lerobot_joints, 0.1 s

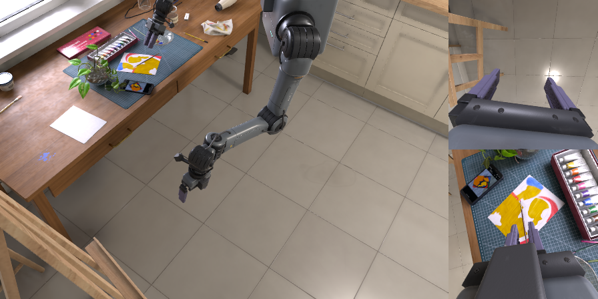R joints 29 46 -20 55 -61 -6 23, 583 -447 91, 46 39 -80, 64 -77 0, 22. L joints 4 -1 31 101 21 -98 76, 412 459 92, 15 -2 -99, -79 -60 -11, 94. Torso joints 485. Base. Camera 429 1268 1344, -10 -62 -78, -99 11 3
{"right_j1.pos": 29.1, "right_j2.pos": 45.8, "right_j3.pos": -20.3, "right_j4.pos": 55.1, "right_j5.pos": -60.9, "right_j6.pos": -6.4, "right_j7.pos": 23.2, "right_grip.pos": 24, "left_j1.pos": 4.4, "left_j2.pos": -0.8, "left_j3.pos": 30.9, "left_j4.pos": 100.9, "left_j5.pos": 20.7, "left_j6.pos": -97.9, "left_j7.pos": 75.7, "left_grip.pos": 100, "t1.pos": 485.3, "forward.pos": 0.0, "left.pos": 0.0, "turn_left.pos": 0.0}

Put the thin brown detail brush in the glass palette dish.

{"right_j1.pos": 30.8, "right_j2.pos": 44.0, "right_j3.pos": -21.9, "right_j4.pos": 52.2, "right_j5.pos": -59.7, "right_j6.pos": -6.9, "right_j7.pos": 21.8, "right_grip.pos": 24, "left_j1.pos": 4.5, "left_j2.pos": -0.7, "left_j3.pos": 30.9, "left_j4.pos": 100.8, "left_j5.pos": 20.7, "left_j6.pos": -97.9, "left_j7.pos": 75.6, "left_grip.pos": 100, "t1.pos": 485.3, "forward.pos": -0.2, "left.pos": -0.1, "turn_left.pos": 0.0}
